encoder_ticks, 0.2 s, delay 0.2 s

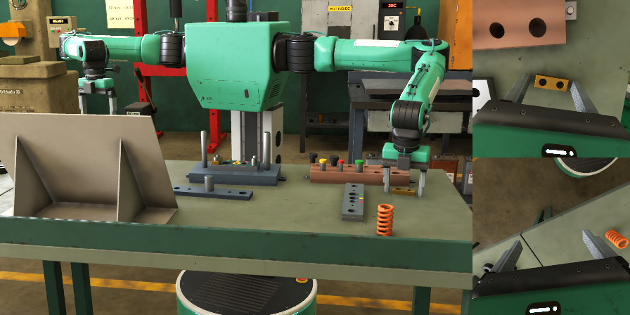R joints 100 78 -97 133 -87 91 -126, 406 -348 146, 1 0 -100, 0 100 0, 110. L joints 84 91 -101 95 90 -84 6, 404 639 15, -18 -1 -98, -2 100 0, 75. Torso joints 632. Base. Camera 1781 804 474, -87 -41 -27, -42 91 -2
3189,2939,944,3558,1061,3079,618,110,3006,3079,900,3132,3070,1094,2115,75,632,0,0,2048

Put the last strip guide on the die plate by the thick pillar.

3189,2939,944,3558,1061,3079,618,110,3006,3079,901,3132,3067,1095,2117,20,632,0,0,2048
